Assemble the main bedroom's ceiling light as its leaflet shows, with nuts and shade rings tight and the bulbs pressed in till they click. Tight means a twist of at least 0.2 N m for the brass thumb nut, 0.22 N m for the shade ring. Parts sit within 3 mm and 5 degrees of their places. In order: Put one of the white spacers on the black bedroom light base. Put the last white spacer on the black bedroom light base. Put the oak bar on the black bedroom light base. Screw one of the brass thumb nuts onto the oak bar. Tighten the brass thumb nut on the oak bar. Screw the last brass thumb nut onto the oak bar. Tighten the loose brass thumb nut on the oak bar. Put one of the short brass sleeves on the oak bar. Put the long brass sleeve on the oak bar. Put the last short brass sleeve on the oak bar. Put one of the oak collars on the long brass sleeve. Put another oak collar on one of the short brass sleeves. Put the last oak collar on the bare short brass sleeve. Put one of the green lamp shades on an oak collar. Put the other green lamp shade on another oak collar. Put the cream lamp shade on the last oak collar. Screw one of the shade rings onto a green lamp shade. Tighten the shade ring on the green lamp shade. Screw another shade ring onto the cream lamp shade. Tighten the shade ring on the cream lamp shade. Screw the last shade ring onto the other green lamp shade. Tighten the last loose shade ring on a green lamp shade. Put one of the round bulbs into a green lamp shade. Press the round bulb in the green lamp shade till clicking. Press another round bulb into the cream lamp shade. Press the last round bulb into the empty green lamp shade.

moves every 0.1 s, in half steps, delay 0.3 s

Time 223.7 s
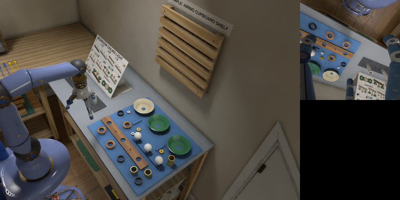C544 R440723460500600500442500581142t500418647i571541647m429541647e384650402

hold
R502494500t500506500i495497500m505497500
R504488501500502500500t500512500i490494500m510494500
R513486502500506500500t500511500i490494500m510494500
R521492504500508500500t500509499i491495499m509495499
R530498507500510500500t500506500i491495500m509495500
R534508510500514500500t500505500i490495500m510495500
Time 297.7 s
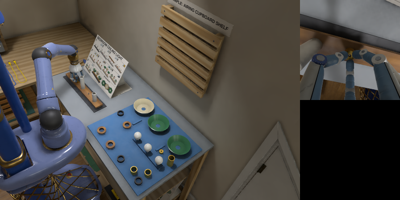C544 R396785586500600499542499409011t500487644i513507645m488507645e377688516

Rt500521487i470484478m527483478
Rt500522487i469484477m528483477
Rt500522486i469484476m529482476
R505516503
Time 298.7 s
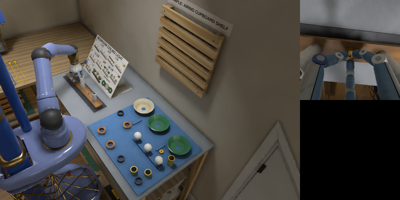C544 R396785586501600499530499405011t500487644i513506645m489507645e376688515

R500408500t500496501i505503501m495503501
R498406500
R504416497
R516434487500498500500
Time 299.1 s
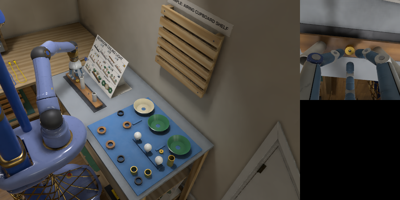C544 R397776587501600499529499404030t500476647i519512646m480512646e376685513

R531454472500492498500
R553472449498482500500
R573482433498472500500
R589488420498460500500
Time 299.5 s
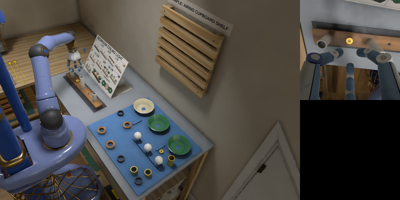C544 R398758586501600500529500404033t500475647i521512647m479513646e378678508

R593492413498450500500
R597496408498440500500
R599500410500432498500
R599502410500426498500
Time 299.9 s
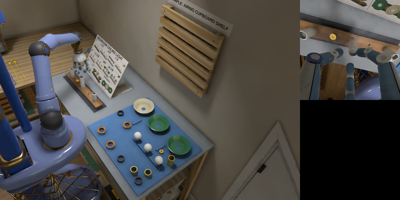C544 R412754573500600500547500412033t500475647i521512647m479513646e384668499

R599504410498426500500
R597504408498426500500
R597506410498426498500
R595508411498426498500
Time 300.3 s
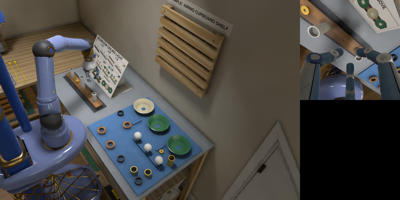C544 R432753554501600500582500443033t500475647i521512647m479513646e395660488

R597508412498426500500
R597508410500428500500e532498484
R597510410500426500500e533502490
R595512413500426498500
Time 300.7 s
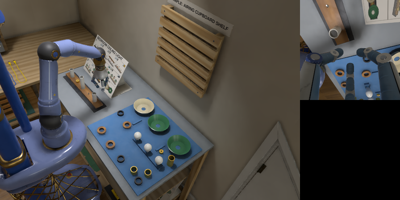C544 R452755534500600499600500493033t500475647i521512647m479513646e405656479

R599512412498426498500
R597512410498426500500
R597514410500426500500
R597516412500426498500
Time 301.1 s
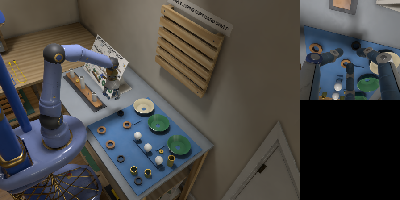C544 R472757516500600500590500544033t500475647i521512647m479513646e412656476

R597516412500426498500
R595516413500426498500
R595516413500426498500
R597518412500426498500
